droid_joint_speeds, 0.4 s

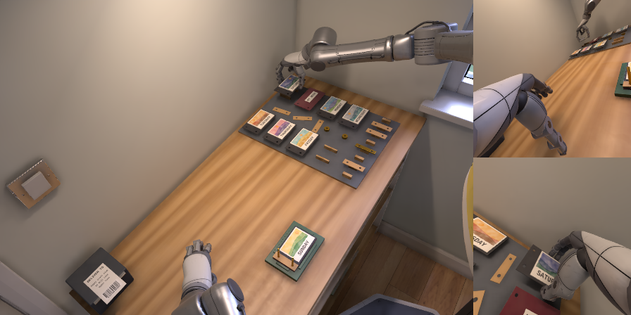R joints 13 60 -24 68 49 -35 25, 594 -698 82, 2 -1 -100, 95 -33 3, 66, tips 12 9 134, 26 92 135, 7 92 136, -10 45 63. L joints 29 38 -51 93 71 -31 -21, 610 85 67, 5 -33 -94, -53 79 -31, 104, tips 9 10 133, 25 -112 135, 6 -113 135, -11 -113 131. Torso joints 906. Base. Camera 342 416 956, 28 -60 -75, -94 -33 -9

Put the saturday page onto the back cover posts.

[-0.39, -0.11, 0.18, 0.81, -0.74, -0.37, 0.70, 0.50, 0.000, 0.000, 0.000, 0.000, 0.000, 0.000, 0.000, 0.000, 0.000, 0.000, 0.000, 0.000, 0.00, 0.00, 0.00, -0.01, 0.00, 0.00, 0.00, 0.00, 0.000, 0.000, 0.000, 0.000, 0.000, 0.000, 0.000, 0.000, 0.000, 0.000, 0.000, 0.000, 0.000, 0.000, 0.000, 0.000]
